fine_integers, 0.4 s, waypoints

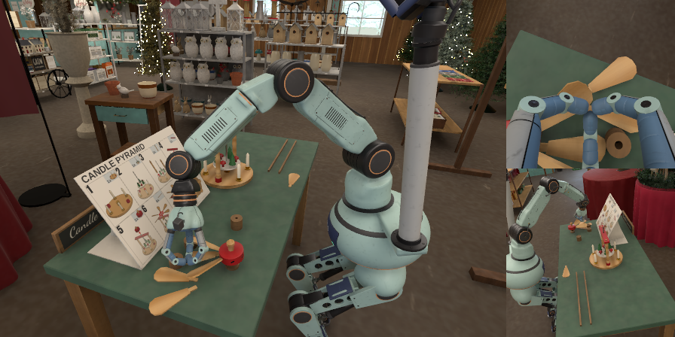R 476 329 68, -9 50 -86, 90 -32 -28, 6, tips 0 -12 132, 9 5 132, -10 5 132. Base. Camera 292 836 624, 4 -88 -47, -100 -6 2
47614,32862,6830,-22034,-14449,-2844,589,0,-1158,13247,895,538,13224,-953,510,13236,0,0,0

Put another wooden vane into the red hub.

47616,32223,8071,-22183,-14374,-2954,3418,0,-2898,13433,2585,1500,13419,-2627,1468,13409,-12,-2,1
